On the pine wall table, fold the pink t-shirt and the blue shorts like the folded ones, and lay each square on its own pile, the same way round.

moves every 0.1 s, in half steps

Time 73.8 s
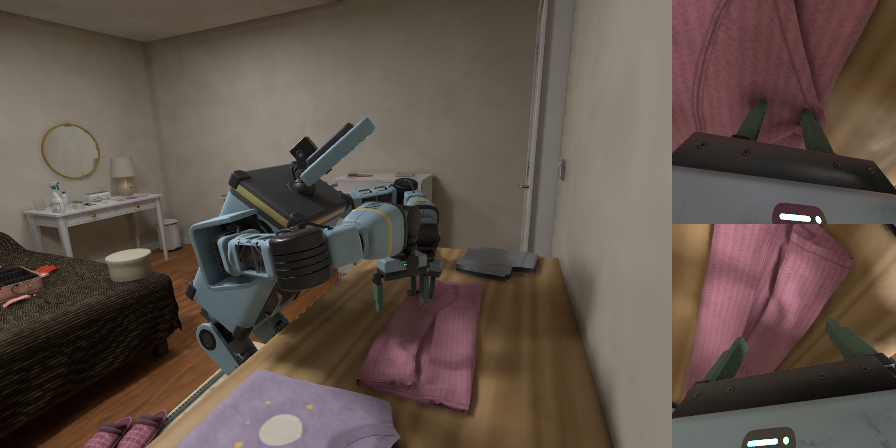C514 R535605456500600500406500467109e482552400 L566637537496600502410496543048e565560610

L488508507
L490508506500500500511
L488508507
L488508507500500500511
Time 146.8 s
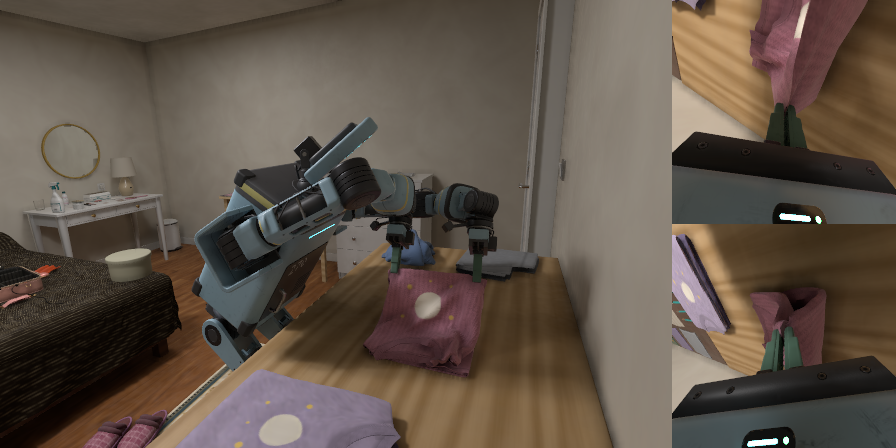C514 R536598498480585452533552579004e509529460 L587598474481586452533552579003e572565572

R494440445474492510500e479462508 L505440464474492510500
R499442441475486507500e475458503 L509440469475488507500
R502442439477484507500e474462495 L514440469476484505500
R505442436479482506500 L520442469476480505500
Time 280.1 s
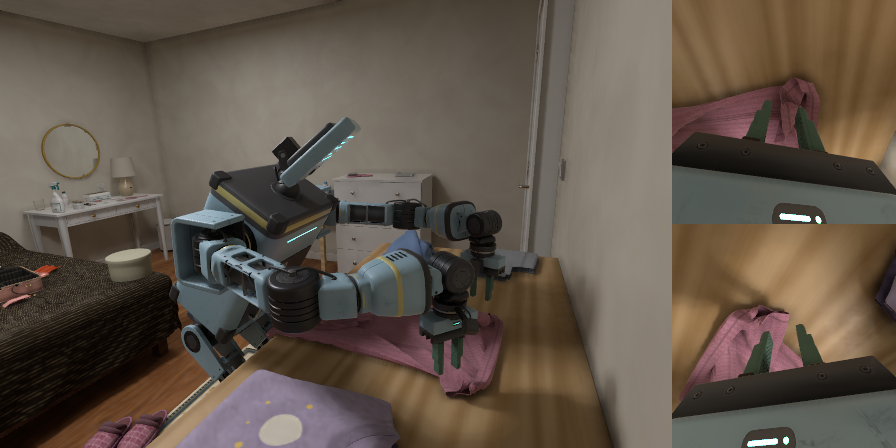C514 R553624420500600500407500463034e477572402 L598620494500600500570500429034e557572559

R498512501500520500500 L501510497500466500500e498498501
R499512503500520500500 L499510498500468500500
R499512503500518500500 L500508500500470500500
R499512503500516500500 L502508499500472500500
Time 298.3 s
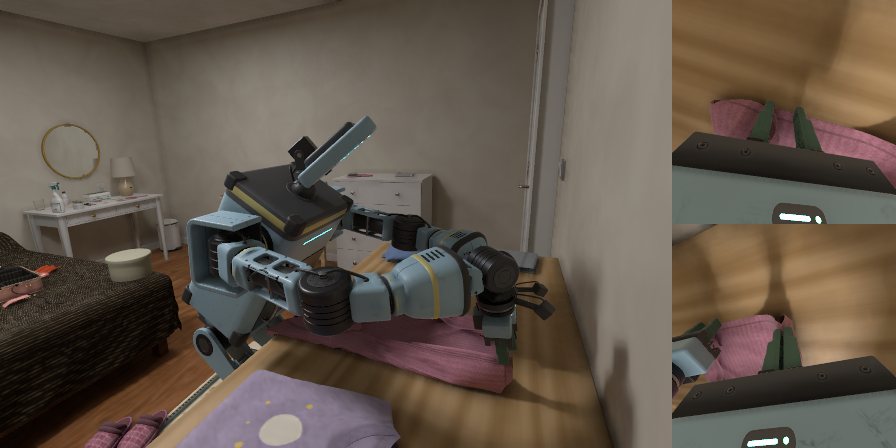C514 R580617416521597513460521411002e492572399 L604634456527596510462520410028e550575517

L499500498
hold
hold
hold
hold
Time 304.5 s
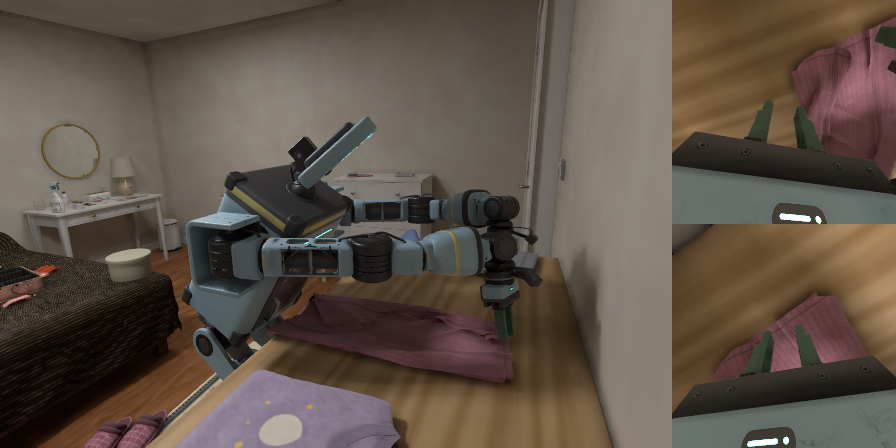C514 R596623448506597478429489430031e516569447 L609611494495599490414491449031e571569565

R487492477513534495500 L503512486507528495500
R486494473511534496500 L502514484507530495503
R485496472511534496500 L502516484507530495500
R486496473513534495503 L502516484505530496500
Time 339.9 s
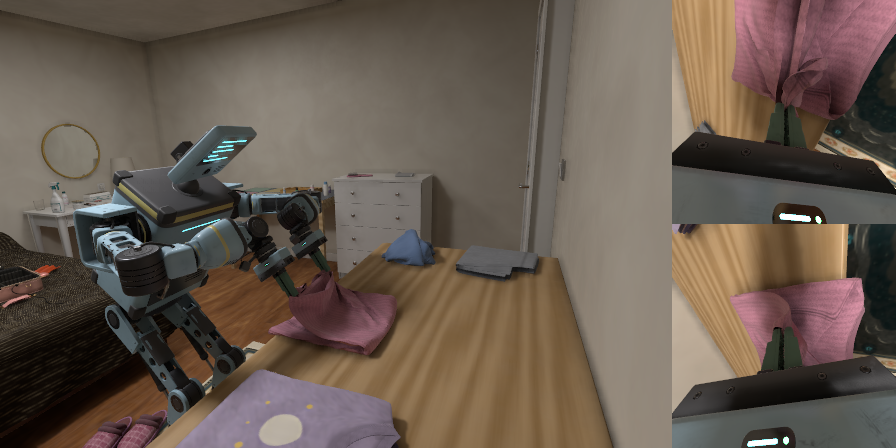C514 R464612491552582475426557535003e386571445 L486612535552582475426557535003e469569626

R485542499492502484500 L492542501494500483500
R486544497491502482500 L494544500491502482500
R487544499494500483500 L496546500492502484500
R487544501494498485500 L496546501492500486500
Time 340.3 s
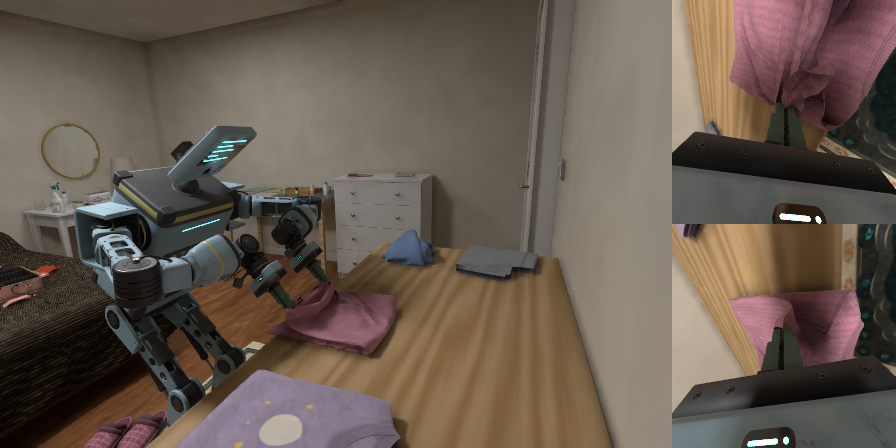C514 R461621490561573470434568532003e383578443 L485622536561573470434568532003e469576627

R489544498493500488500 L496546500495500487500e497526499
R490542497494500490500 L497542499495500487500
R493538498496500489500 L499538498494500490500
R496530500496500491500 L500530500495500493500
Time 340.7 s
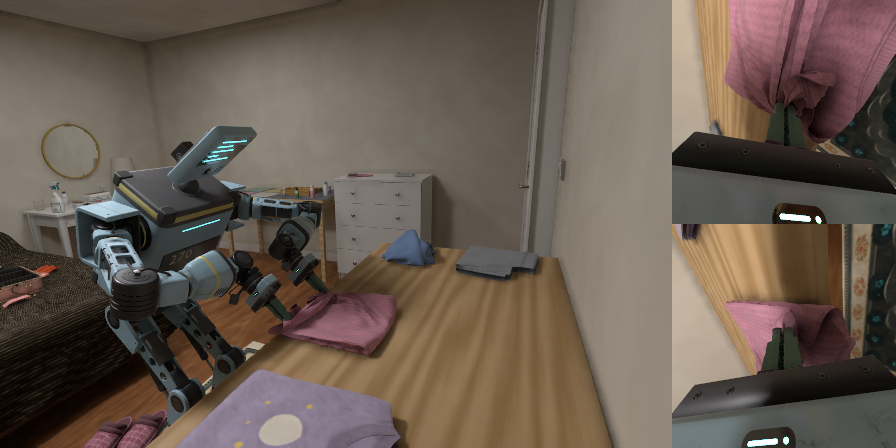C514 R460630490567566468440575529003e381585443 L484630535567566467440575529003e468582627

R496524501e499510503 L501526502498500494500
R498518501 L500518500
R500516500 L500516500
R500514500 L500514500
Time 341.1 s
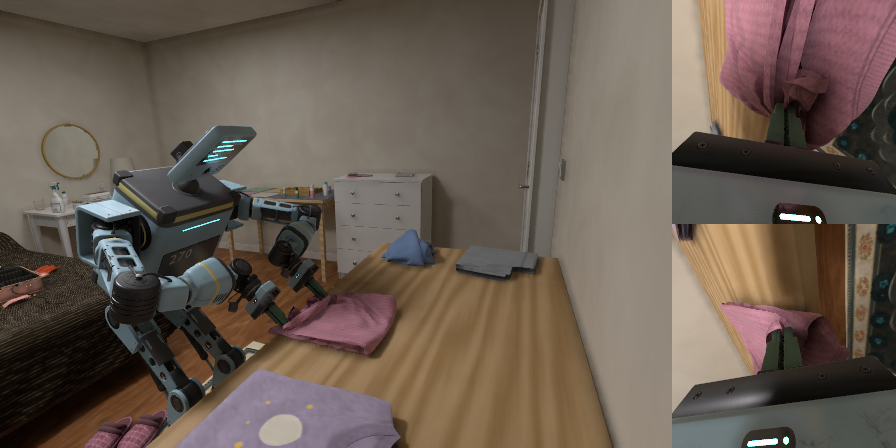C514 R459634490569565467442576528003e381587443 L484635535569564466442577528003e468585627

R500508500 L501512502
R500506500
R499506498500500500500
hold
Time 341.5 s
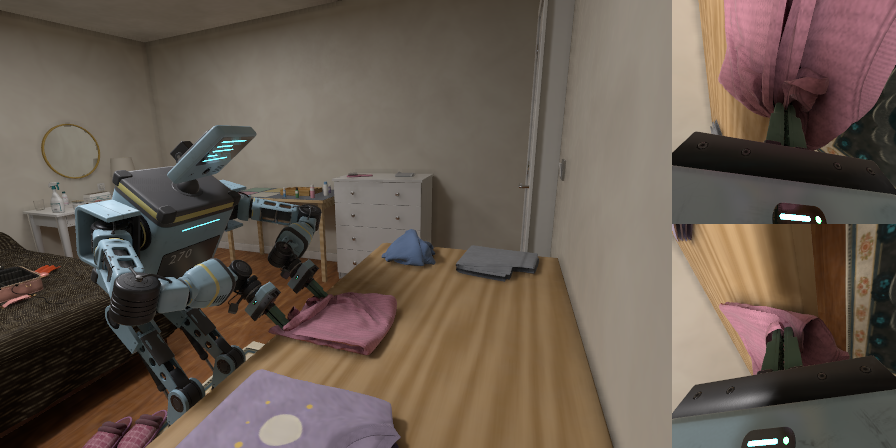C514 R459635490569564467442577528003e380587443 L484635535570563466443577527003e467585627

hold
R502504499
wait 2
R498504501 L497510503
R496504501 L491510505
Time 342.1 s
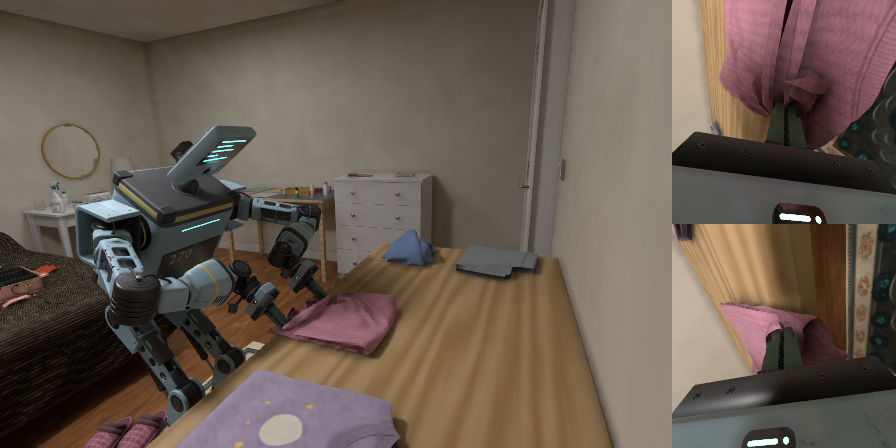C514 R459635490569564467443577528003e380587443 L484635535570563466443578527003e467585627

R493504503 L486510508
R491504504 L482510509
R489504504 L481510512
R491504504 L481510512
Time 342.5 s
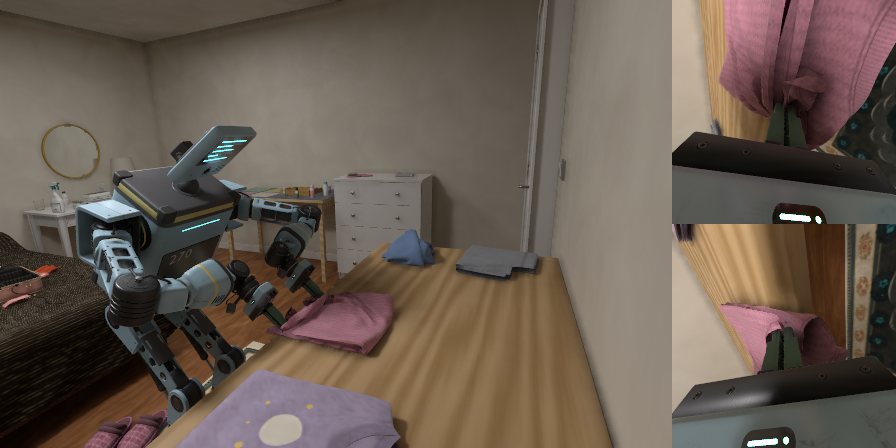C514 R457635491569564467443577528003e380588443 L481635537570563466443578527003e467586628

R493504503 L482510509
R493504503 L486510508
hold
hold
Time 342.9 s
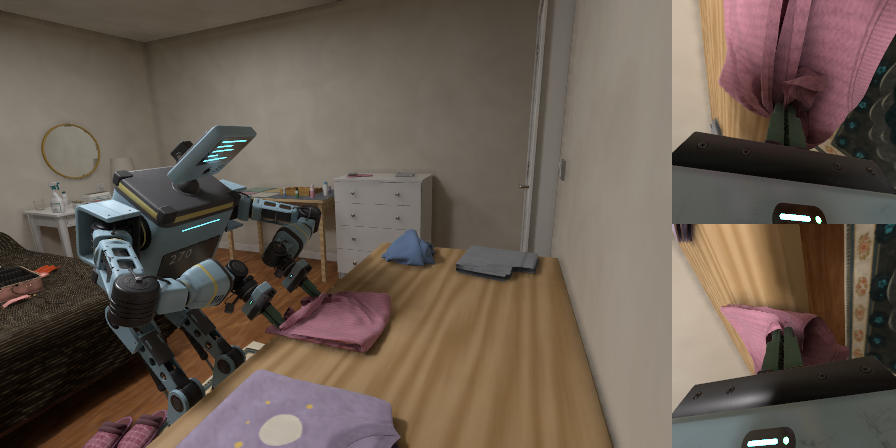C514 R456635491569564467443577528003e380588443 L479635538570563466443578527003e467587628

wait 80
R498498501498500501500 L497502503
R497490499497500499500 L496494506500500500500
R496484500499500496500 L496488506499500498500
R494482500498500494500 L496484506499500496500e503488503
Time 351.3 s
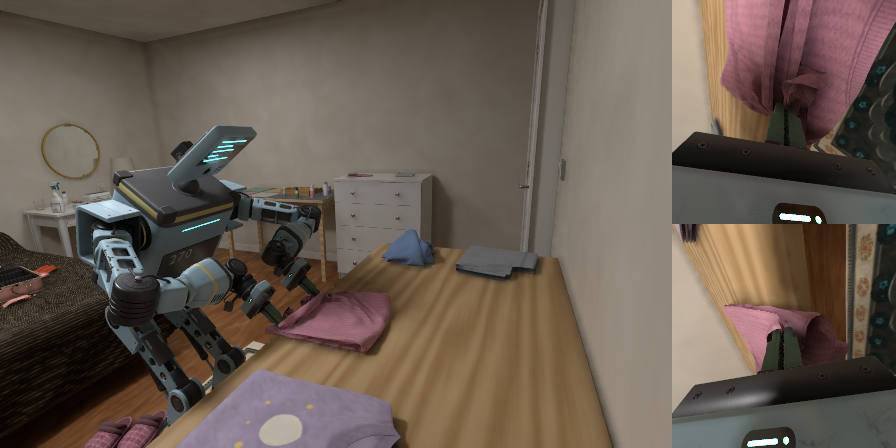C514 R455633492570563466443578527003e380587443 L478634539570563466443578527003e467586629

R487484505497500493500 L491484510497500493500
R481488507496500491500e502492499 L482488515496500491500
R473492513494500490500e519458504 L476492520496500489500
R469496514494500490500e537424514 L470496522496500489500
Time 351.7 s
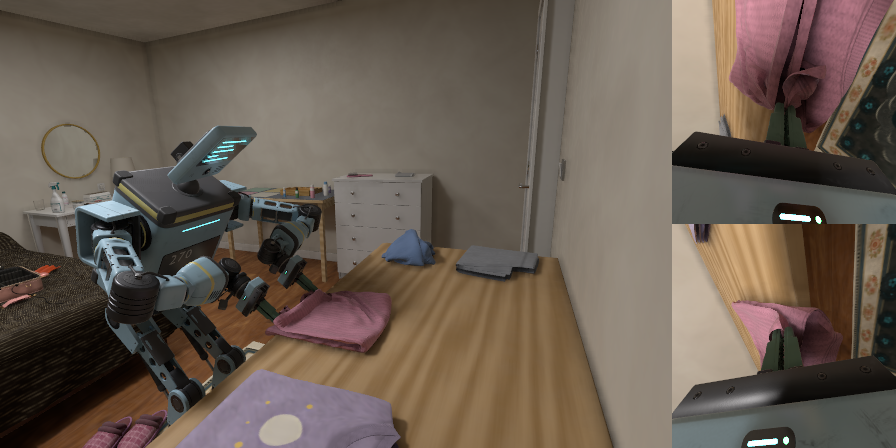C514 R451630493574557465449582525003e381584443 L475631542574557464449582525003e467586630

R470500516496500491500e545414523 L472500522494500490500
R474504510497502493500e546420530 L477502518495500491500
R477506507495502493500e543434535 L482504513496500491500
R480506503496502495500e539446541 L482506513497500493500
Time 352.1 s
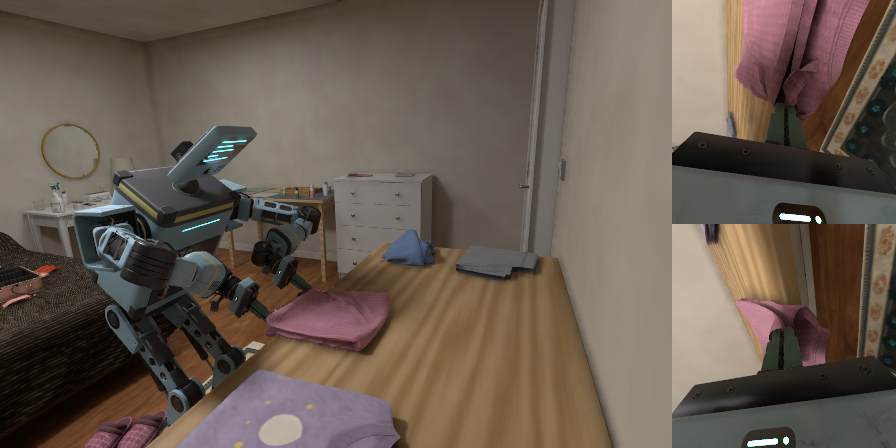C514 R446631496578550463455586522003e390567449 L469631546578551462455586522003e466589631

R482506505498502494500e533458536 L485506510498500494500
R488506502498500494500e524474529 L490506508498498494500
R494504500e513486517
L498500501
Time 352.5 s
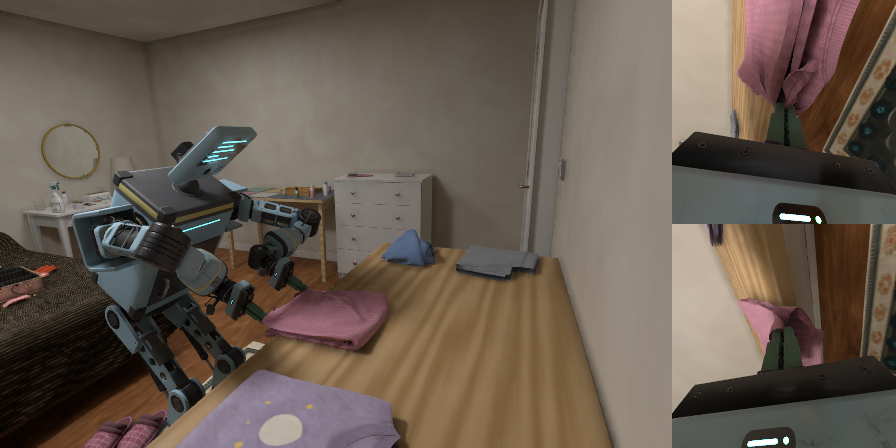C514 R443632496580547462458588520003e396561455 L467632547580547462458588520003e466591631

hold
hold
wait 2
L502502499
hold
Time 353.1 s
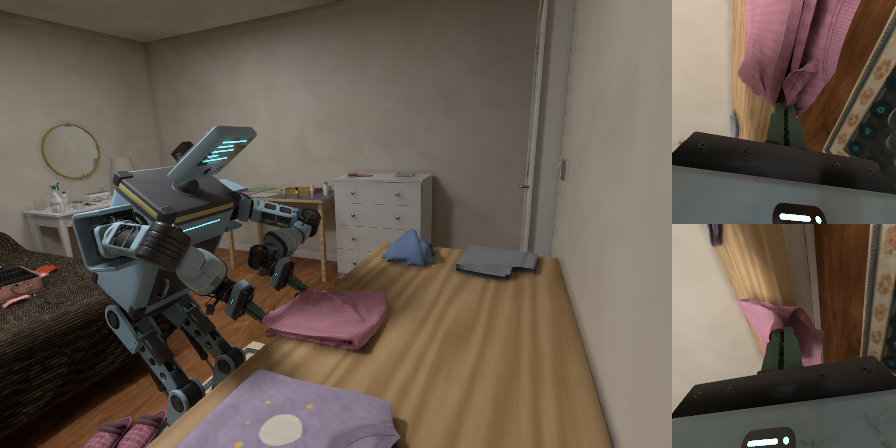C514 R443632496580547462458588521003e396560455 L467632547580547462458588520003e466591631

hold
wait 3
R498500501 L497502503
R498502501 L491502505
R496502501 L490502506
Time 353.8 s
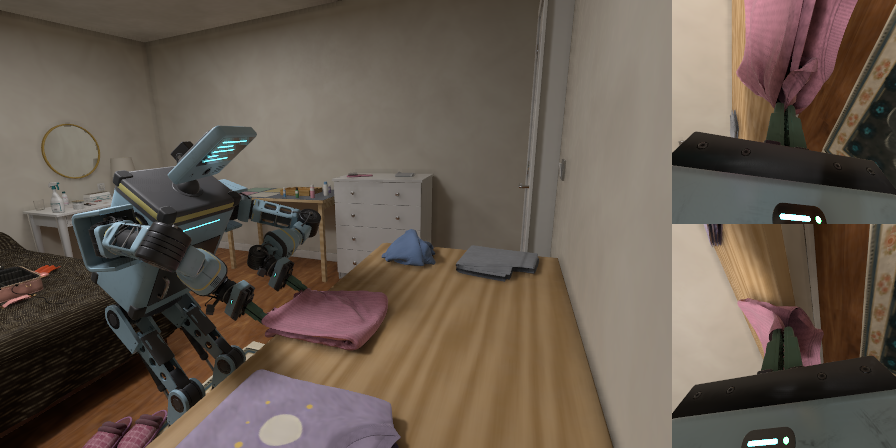C514 R443632496580547462458588521003e396561455 L466632548580547462458588520003e466591631

R498502501 L491502505
L495502504
hold
hold
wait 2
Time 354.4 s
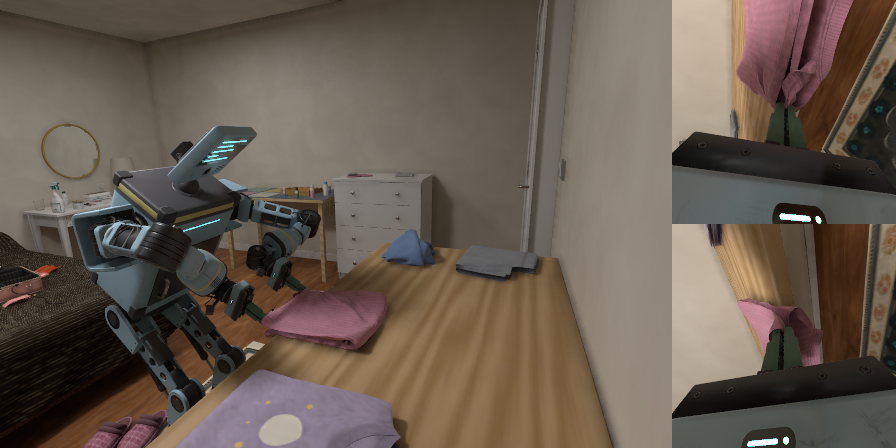C514 R443632497580547462458588521003e396561455 L465633548580547462458588520003e465592631

R498500501500500500510 L500500500500500500510
R498500501500500500503 L500500500500500500504
L500500500500500500496
hold
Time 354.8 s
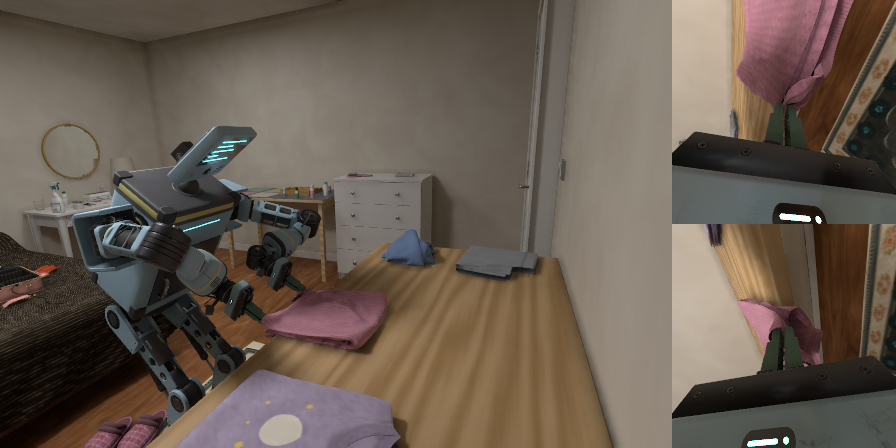C514 R442632497580547462458588521004e396561455 L465633548580547462458588520007e465592631

R500498500500500500508 L498498501500500500508
hold
R498498501500500500509 L498498501500502500506
R498498501 L498498501
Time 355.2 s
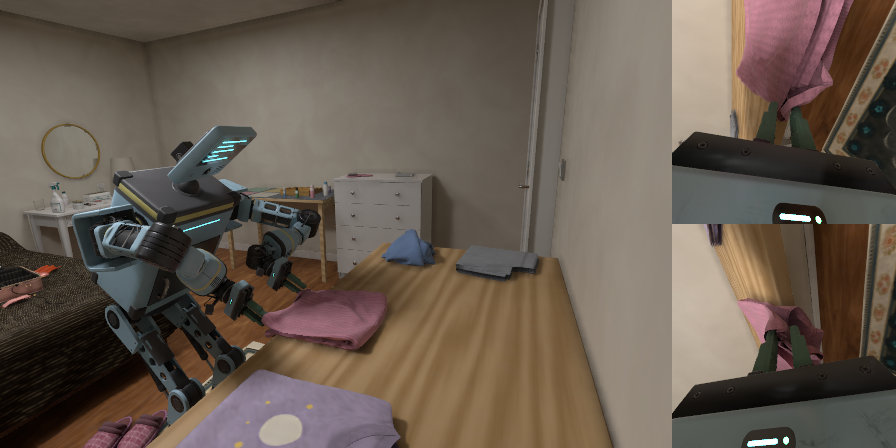C514 R442632497580547462458588521018e396561455 L465632548579547461458588521019e465592631

R498496501500502500504 L498498501500500500504
R496496501501502502500 L496496501
R494494502501500504503 L493496503
R491492504502500506500 L488492507498502501500
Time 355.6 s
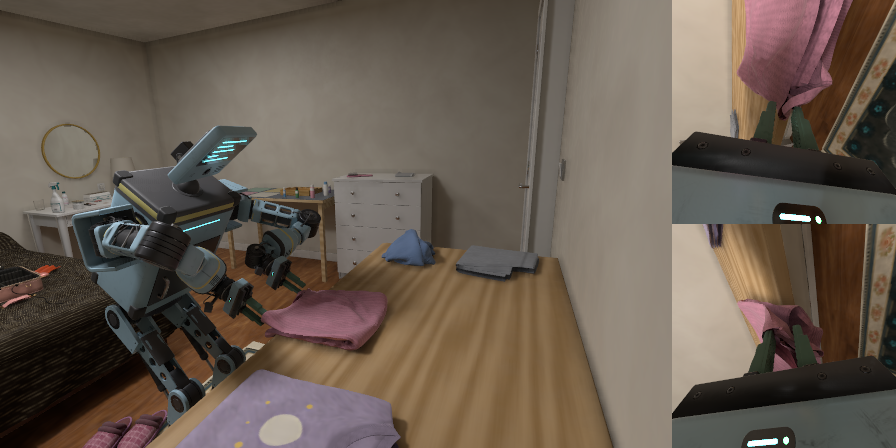C514 R441631497579549462456587521025e395560455 L464632549579547461458588521023e465592631

R485488506502500506500e497482499 L483490511497504499505
R479486508503500507500 L478486515497504499500
R479486506503500507505 L478488515497504499503
R482486503505498509500 L481490512497504499500
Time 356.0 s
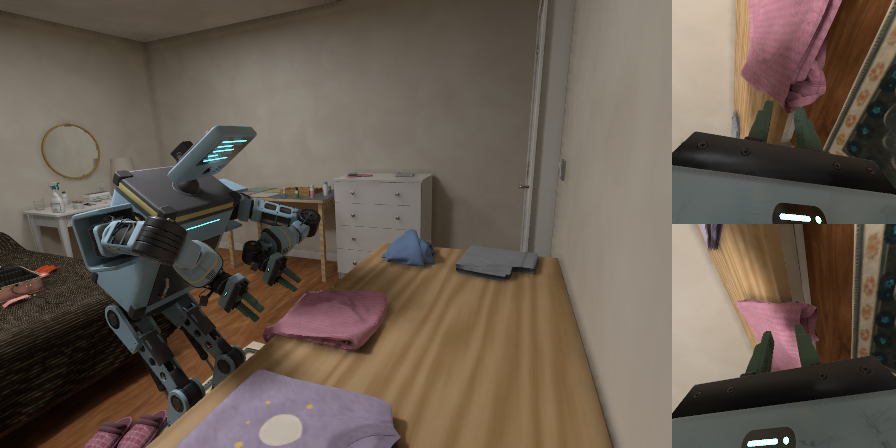C514 R437628498576554463452584523030e394557454 L459629552578546458459589520031e465592634

R489486500507496508500 L488494509496506500503
R496488495513490506500 L498498507496510500500
R500488489517486504505 L506500504493512498504
R502488484521482505500e422490436 L510500503492514497500e496482540
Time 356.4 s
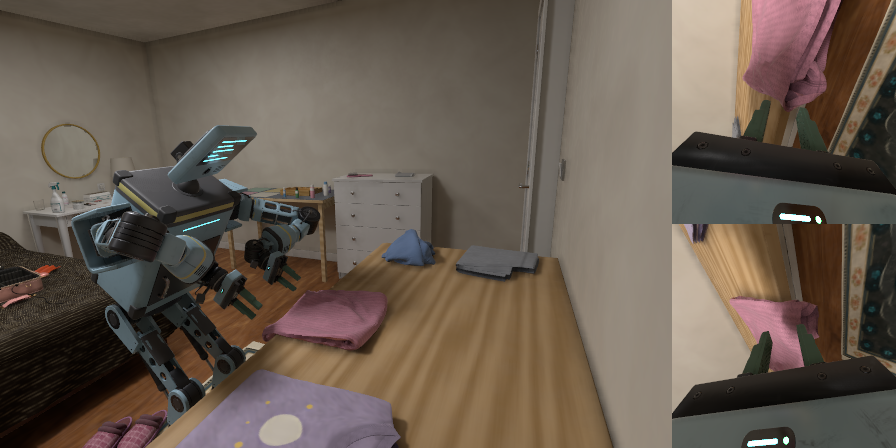C514 R436625497576560475446579527035e386552447 L459628553575543450461590519038e464591639

R505488481521480505503e404506428 L510500505492514497503
R506486476521482505500e396518431 L509500507493514498500
R507486474520482503500e399518444 L510500509491516499504
R507488474520480503500e401516454 L512500508490516497500
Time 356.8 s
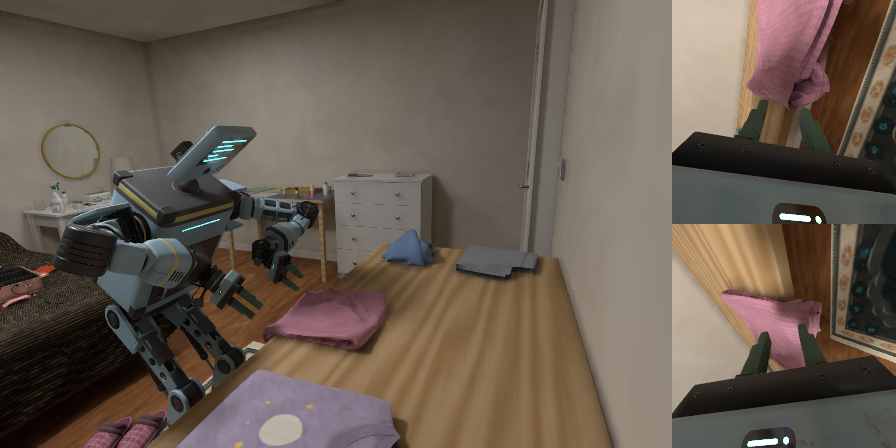C514 R438622492576565495439573531038e365554433 L461628555570538439465592517045e463587650

R507492474521480505505e407520463 L514502508492516497504
R505494474523480504500e417518474 L516500507492514497500
R504494477522480502504e426516479 L516500507490514497504
R501496480518480497500e436522484 L514502508490516497500
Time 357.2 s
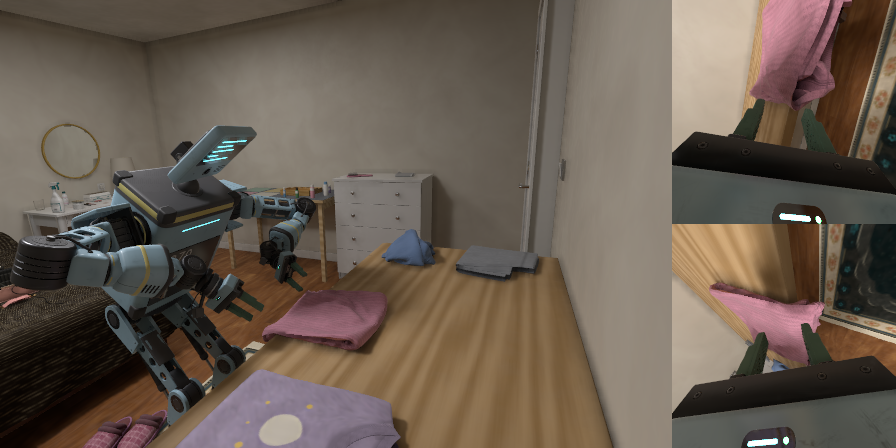C514 R439621486573566517433566533047e347558427 L464629556564532430469594515053e459584660

R498500484516480492504e444526489 L514502508492518495504
R496504484513480484500 L515502505491520493500
R494510485512480480504 L515508505491520493504
R494510485511480479500e456534498 L516508507491518493500
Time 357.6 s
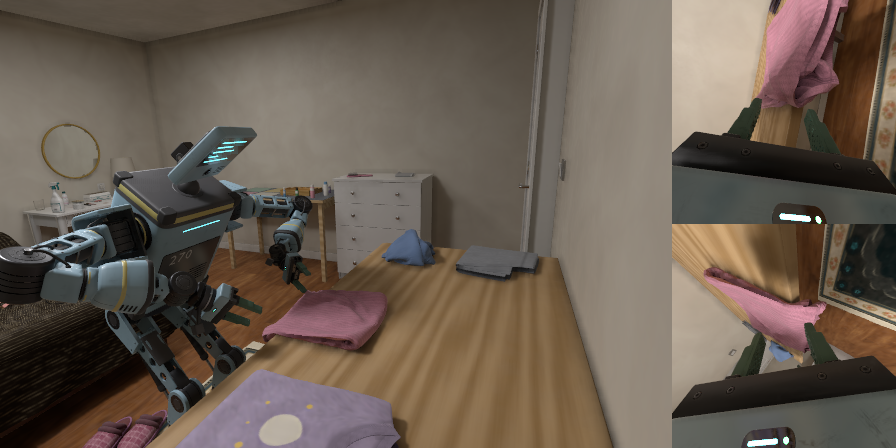C514 R438622483576555534436571529055e336564425 L468629557554524419476596512061e454583669

R495512487511480479504e465532498 L517510506493518492504
R495514487509480479500e478518500 L517512504493518492500
R496516489510482481504 L514512503491518493504
R499514492510482481500 L513508501491518493500
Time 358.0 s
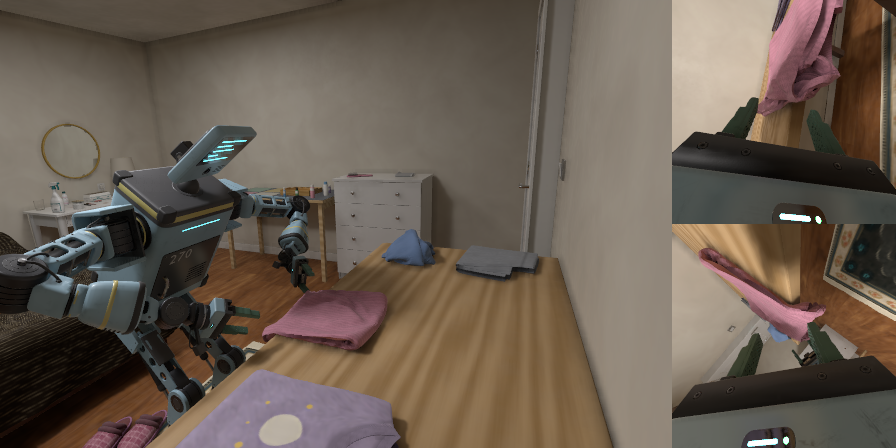C514 R437625480578540549443578526063e331568425 L471632558544516412483598509069e451583673

R500514494507482480503 L513508501493516492500
R500512496503488480500 L511508500493514492500
R500512500498494477500 L507506497493512494504
R502512499491500476500 L507504495495510493500
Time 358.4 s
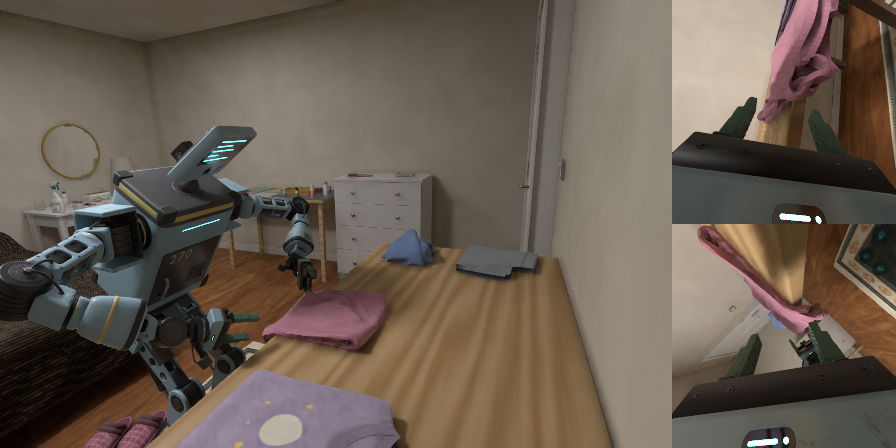C514 R437628480579527555454586522066e332572425 L473633558536509407489599505073e450585673

R504512499486506475505 L509504495498508494500
R503510497487508477500 L507504497498506494500
R503510497487506477500 L507502497498506494503
R504510499487506477500 L507504497496506495500
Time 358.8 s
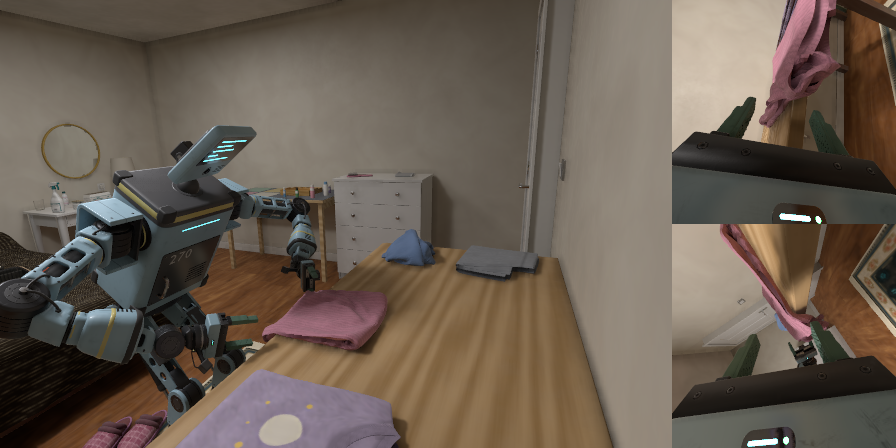C514 R438630479585518549471594515071e328583427 L475634557531506405493600504076e451586672

R504512500488506479504 L507504495496504495500
R504512500488506481500 L505504496499504496500
R504510500489504483500 L506502498499504496500
R504508500491504482500 L506502498499504496500
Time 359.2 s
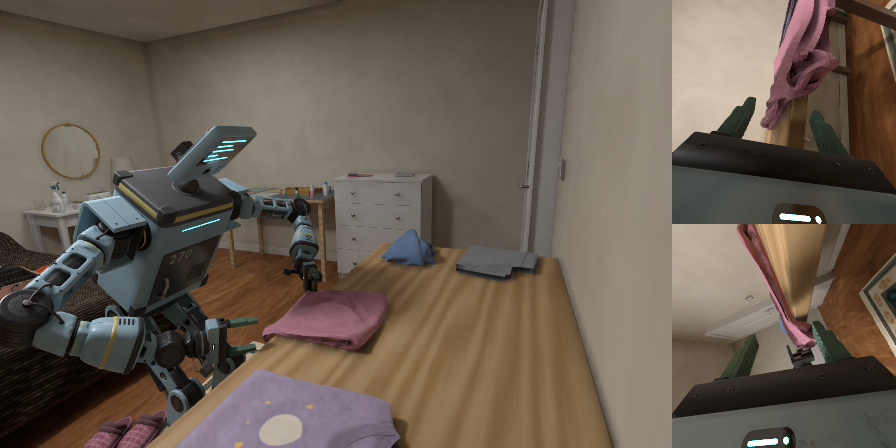C514 R439633479589510545485599508075e327590428 L476635556528503404496600502076e452586670

R505508502492504484503 L506502498497504497503
R505508502492504486500 L504502499497504497500
R503508503492504486500 L504502499499504496500
R503508503492504486500 L503502497499504496500
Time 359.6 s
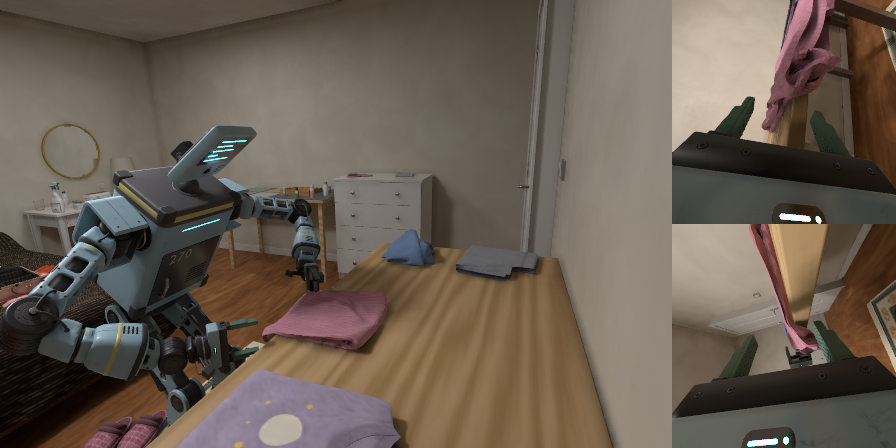C514 R440635480591503542496600503078e328594430 L477635556526501403499600501079e452587669

R503508503494504490500 L504502499
R503504501496502495500 L502500499499502498500
hold
L500500500
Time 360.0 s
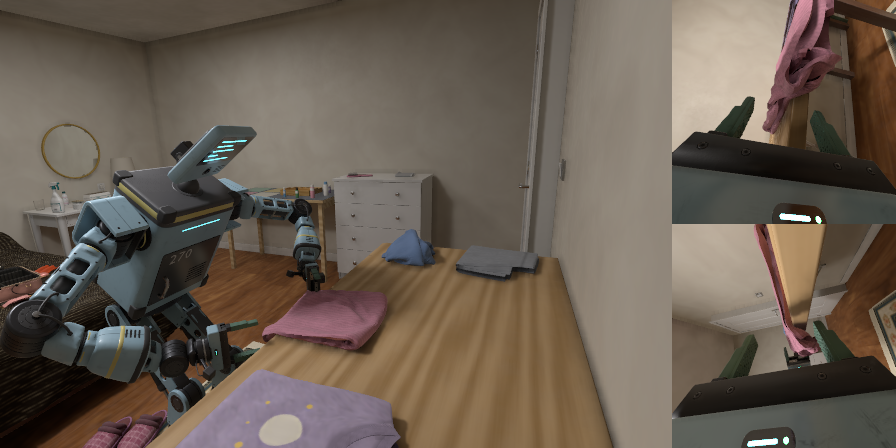C514 R440635480591500541500600500078e329596430 L477635556524500403500600500079e453587668

hold
hold
R504500500 L503502497500498500500
R509500501 L506502493500496500500
R513502499 L506504489500494500500
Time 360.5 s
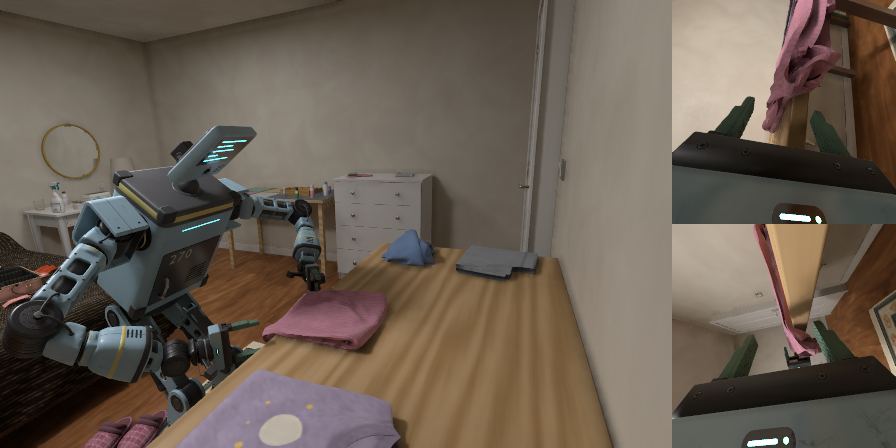C514 R442635480591500541500600500078e329597430 L478636555526500403500600500079e453587668

R513504501 L506504487500494500500
R513504506 L505504485500494500500
R512502510 L502504484500494500500
R512500515 L497502480500494500500
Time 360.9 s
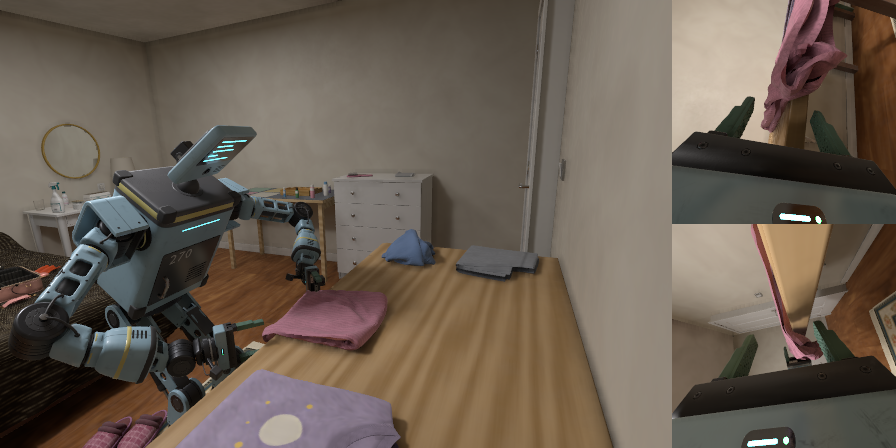C514 R444636482591500541500600500078e332598431 L479637551530500405500600500079e454590666

R512500519 L491498476e510506481
R514500527 L487500471
R516500530e520516507 L485500467
R516500530 L485500467
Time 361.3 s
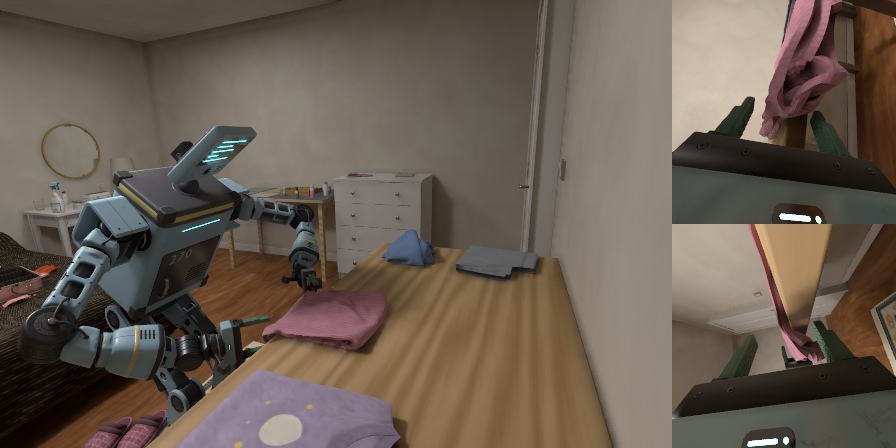C514 R448636487591500541500600500078e335602432 L476636545531500405500600500079e456592661

R513500529 L485500472
R509502524 L487500477
R508500521 L488500481
R505500518 L488500485
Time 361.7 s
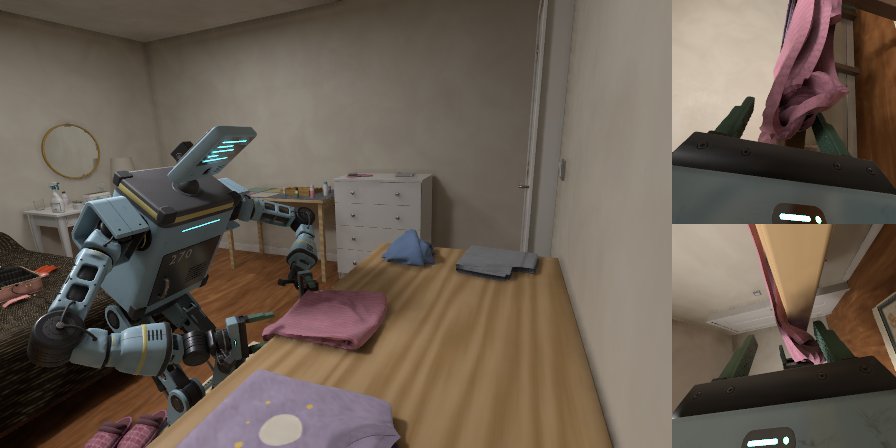C514 R450636493591500541500600500078e337605434 L473636540531500405500600500079e457594658

R501500515 L489500489
R500500511 L491500493
R499500509 L492500495
hold
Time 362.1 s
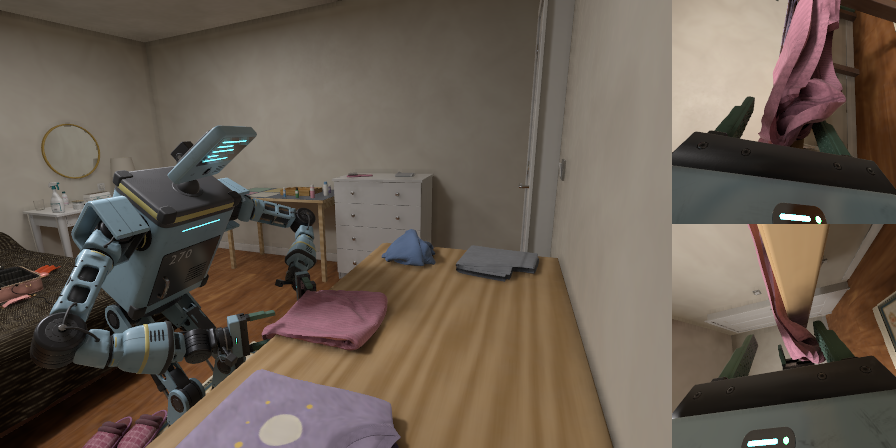C514 R450636495591500541500600500078e338607435 L471636539531500405500600500079e457595656

R499500503
hold
hold
hold
R500498500500500500497 L498498501500500500497
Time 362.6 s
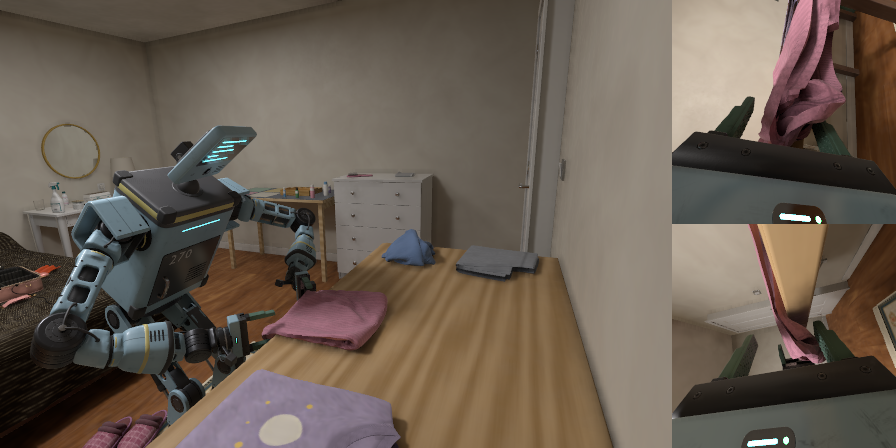C514 R450636495591500541500600500077e338607435 L471636539531500405500600500079e457595656

R498496501 L498496501500500500492
R498496501499500498496 L498494501
R498496501500500500489 L498494501500500500494
R500496500 L498494501
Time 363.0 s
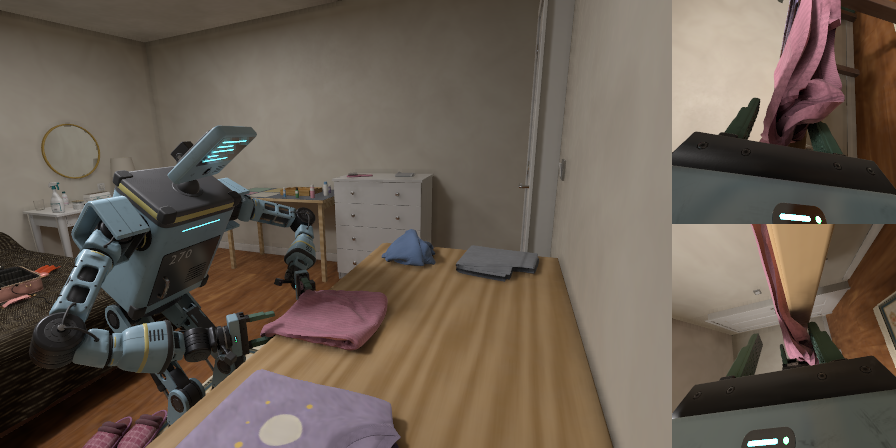C514 R449635495591500541500600500064e337607435 L471635539531500405500600500065e457595657

R500494500500500500488 L497496499500500500488
R501496502 L497496499
R501496502500500500487 L499496498500500500487
hold
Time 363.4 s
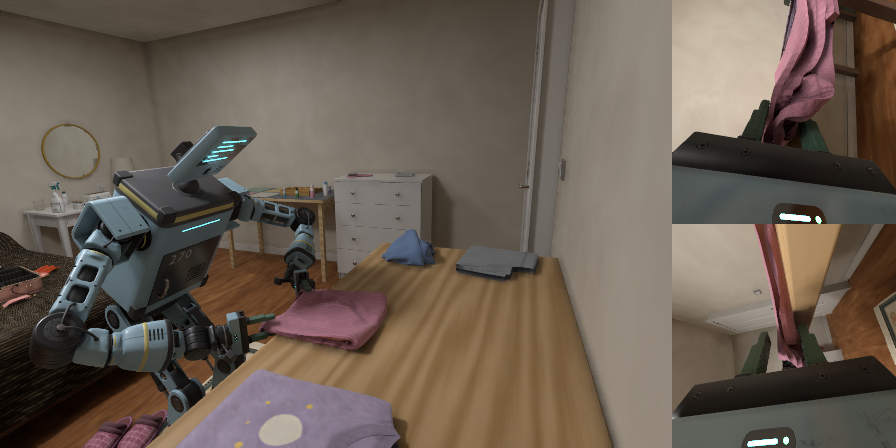C514 R449634496591500541500600500039e337607435 L471634539532500405500600500040e457594657

R502498499
hold
R501500502500500500488 L500500500500500500490
R501502502 L500500500500500500490
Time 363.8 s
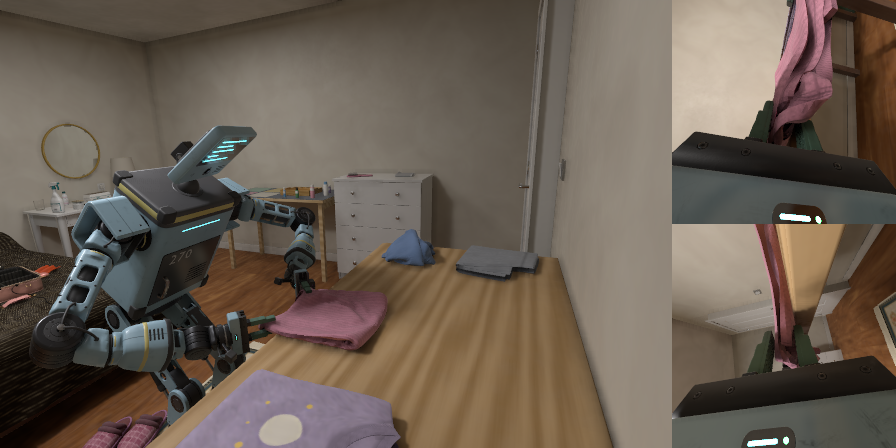C514 R450634496591500541500600500027e337607435 L471634539532500405500600500030e457594657

L502500499500500500496
hold
hold
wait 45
R500500500500500500490 L500502500500500500490
